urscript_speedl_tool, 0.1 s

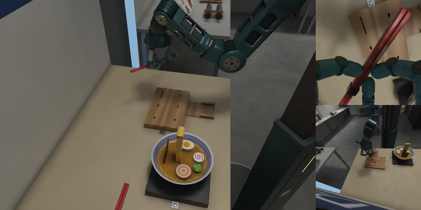R -5 515 778, 3 100 -1, 48 -3 -88, 13, tips 0 -18 134, 11 7 134, -12 7 134. Base. Camera 729, -1 69 73, 100 2 0

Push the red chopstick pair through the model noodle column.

speedl(in_tool([-0.010, 0.179, -0.005, -0.01, -0.05, -0.73]), a=5)
rq_move(255)
set_thumb([0.000, 0.000, 0.000])
set_index([0.000, 0.000, 0.000])
set_middle([0.000, 0.000, 0.000])
set_base([0.000, 0.000, 0.00])
